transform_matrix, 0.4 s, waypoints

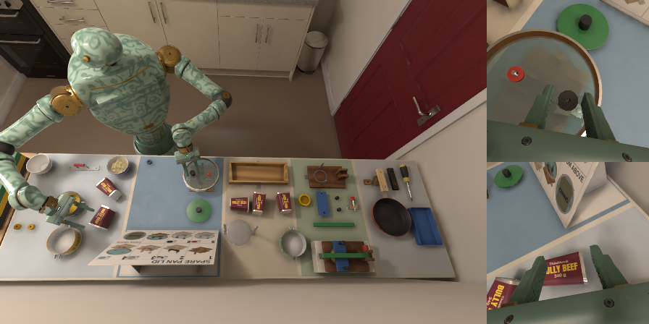R 519 -401 141, 54 45 -71, 65 -76 1, 60. L 547 66 81, 55 -17 -81, -30 -96 0, 39. Base. Camera 1009 -11 1139, -32 27 -91, 55 83 5
right matrix: 0.538 0.648 0.539 0.519 0.465 -0.762 0.451 -0.401 0.703 0.008 -0.711 0.141; gripper: 0.060
left matrix: 0.778 -0.296 0.555 0.547 -0.240 -0.955 -0.172 0.066 0.581 0.001 -0.814 0.081; gripper: 0.039
base: 0.000 0.000 0.000

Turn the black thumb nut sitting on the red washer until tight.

left matrix: 0.966 -0.002 0.258 0.547 -0.001 -1.000 -0.003 0.065 0.258 0.003 -0.966 0.079
